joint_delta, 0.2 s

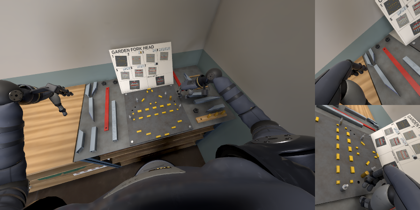R joints 17 49 -15 102 74 -72 -36, 495 -292 935, 1 0 -100, 59 81 1, 18, tips 15 30 124, 24 63 125, 6 63 125, -10 41 61, -22 40 55. L joints 24 41 -2 121 40 -99 21, 506 328 1065, 0 0 -100, -100 0 0, 96, tips 15 12 123, 21 -106 124, 4 -106 125, -13 -107 122, -28 -104 102. Torso joints 777. Base. Head -14 56. Camera 119 -18 1477, 54 -14 -83, -25 -97 0

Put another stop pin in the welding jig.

R330568625580467578632500t500499500i500500500m500500500r500500502l501498502 L500500500500500501500500 B500500500
